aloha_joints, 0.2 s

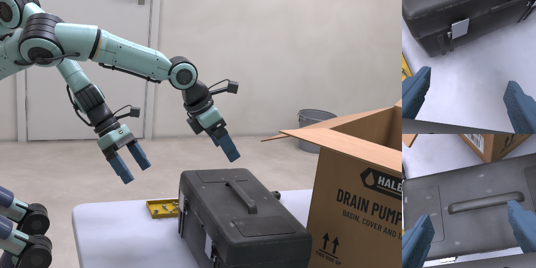R joints 35 34 34 64 143 -39 -2, 558 -394 306, 58 -1 -82, -2 -100 0, 94. L joints -69 61 -34 92 139 0 53, 369 -259 194, 51 -39 -76, -60 -80 0, 94. Torso joints 174. Camera 93 -1481 734, 32 89 -32, 95 -31 9
[-1.208, 1.069, -0.599, 1.614, 2.431, 0.008, 0.926, 1.00, 0.611, 0.601, 0.600, 1.125, 2.500, -0.676, -0.043, 1.00, 0.174]

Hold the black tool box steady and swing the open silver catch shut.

done
